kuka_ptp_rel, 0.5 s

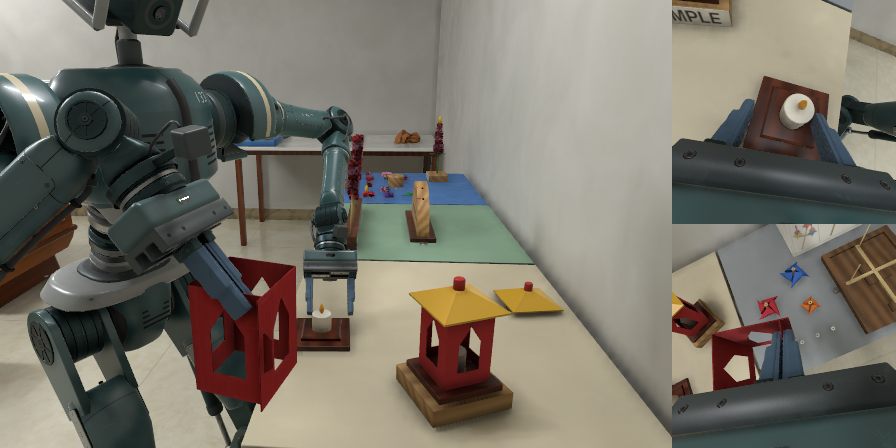R joints 41 48 -21 128 -127 97 31, 479 -235 300, 62 16 -76, 26 -97 1, 1. L joints 30 83 -84 131 -153 12 22, 293 196 53, 40 -61 -68, -83 -56 3, 70. Torso joints 382. Base. Camera 787 -539 510, -52 80 -30, 84 54 -1

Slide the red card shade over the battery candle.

R: GRIP(0.0)
L: PTP_REL {A1 9.72, A2 10.82, A3 1.26, A4 -0.26, A5 49.59, A6 -1.02, A7 -38.64}
